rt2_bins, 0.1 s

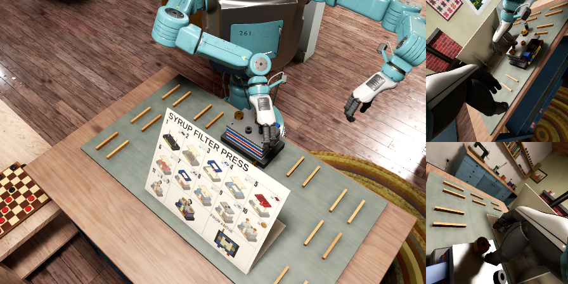R 625 -47 132, 22 -1 -98, 98 -2 22, 59, tips 8 6 124, 24 80 126, 7 80 126. L 620 219 210, 0 0 -100, -41 91 0, 34, tips 15 -22 124, 21 -71 125, 4 -71 125. Base. Camera 1298 -248 1012, -61 3 -79, 10 99 -3

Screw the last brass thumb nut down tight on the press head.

0 128 128 128 128 128 128 114 128 128 128 128 128 128 128 128 128 128 128 128 128 128 128 165 128 128 128 128 128 128 128 128 128 128 128 128
